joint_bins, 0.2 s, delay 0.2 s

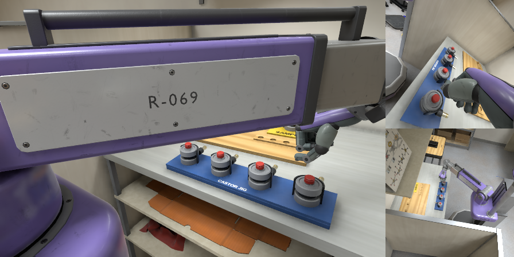R joints 39 88 88 33 -105 -114, 498 -247 101, 0 0 -100, 20 98 0, 0, tips 35 68 102, 19 32 76, 5 30 80, -8 27 73, -21 30 71. Torso joints 598. Base. Camera 28 -292 365, 75 54 -39, 57 -82 -7

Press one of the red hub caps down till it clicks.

128 126 128 128 130 127 0 128 128 128 128 128 128 128 128 128 128 128 129 128 128 128 128 128 128 128
